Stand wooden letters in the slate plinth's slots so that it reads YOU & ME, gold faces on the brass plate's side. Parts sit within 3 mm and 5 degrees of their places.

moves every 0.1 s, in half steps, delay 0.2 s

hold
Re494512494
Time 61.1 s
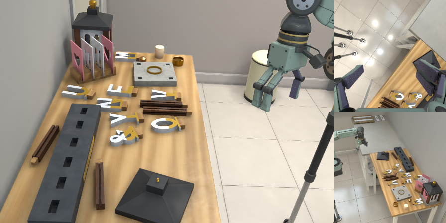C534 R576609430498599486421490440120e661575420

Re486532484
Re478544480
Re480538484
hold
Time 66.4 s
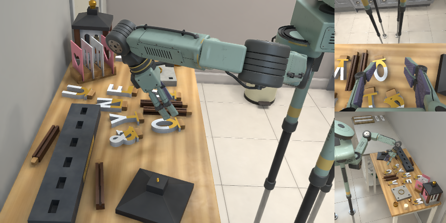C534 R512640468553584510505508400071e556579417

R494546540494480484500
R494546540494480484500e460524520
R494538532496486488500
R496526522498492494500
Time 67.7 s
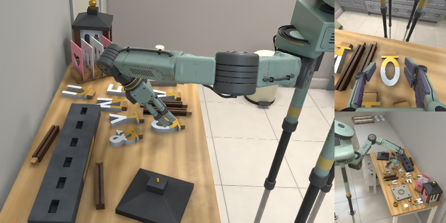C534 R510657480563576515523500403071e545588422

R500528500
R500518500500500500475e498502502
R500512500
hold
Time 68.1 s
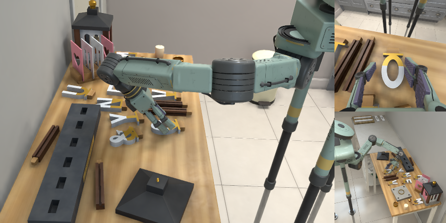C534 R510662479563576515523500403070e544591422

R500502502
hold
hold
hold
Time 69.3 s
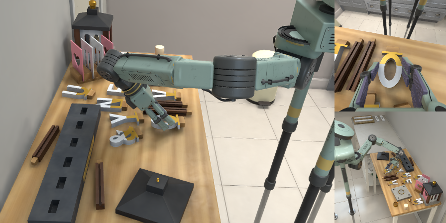C534 R510656480563577515523500403056e545588422

R500482500
hold
hold
hold
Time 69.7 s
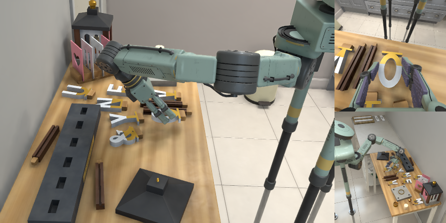C534 R510652480563576515523500403056e545586422

R492498488500500502500
R480494472500500504500e506492498
R468490456500500512500e514486494
R462486446500500520500e524484486
R458486442500500530500e536482478
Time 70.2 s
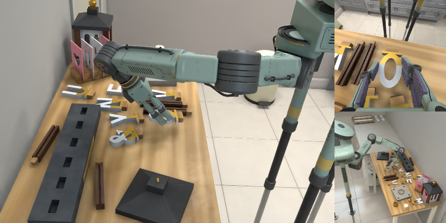C534 R506651475560579515523501403056e547585422

R458486440502500536500e544480474
R458488444502500538500
R458486444500500538500e548502468
R458486444500500538500e548518464
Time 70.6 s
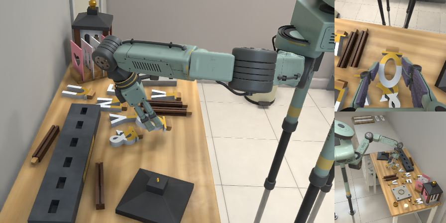C534 R497648462540590516522508403056e555582416

R458486444500500538500
R458486444500502538500
R460486444498502538500
R460486444498502538500
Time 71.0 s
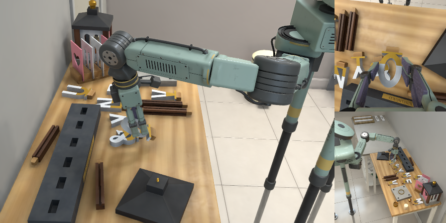C534 R488645451514598516518513403056e565584410

R458486442498500538500
R458486444498500538500e546510480
R458486446498500538500e546510482
R460486444496502538500e544516482
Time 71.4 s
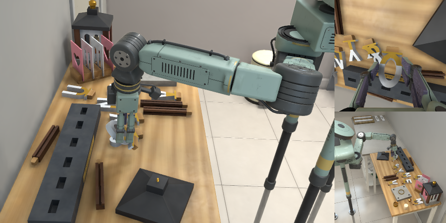C534 R480643439487598515514516402056e575586405

R460484444496502538500e540522482
R458484442496500538500e540528482
R458484442496500538500e536530484
R458486444494500538500
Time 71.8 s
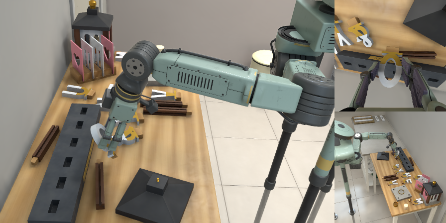C534 R470639426459590512507517402056e583591401

R458484444494500540500
R460484444494500538500
R458486442494498538500e524542490
R456496444494498532500e510540494
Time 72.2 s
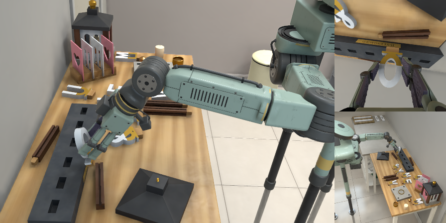C534 R461636414436576509503514401056e589599399

R456508448496500526500e496542496
R464522464498500516500
R476528482498498510500
R490520496
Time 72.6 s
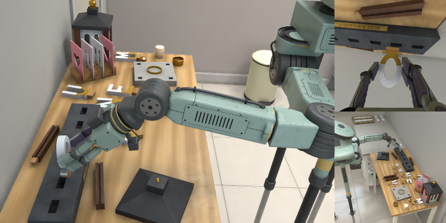C534 R454637405425566507501512401056e590607398

R498506500500500500500
hold
hold
R500502502
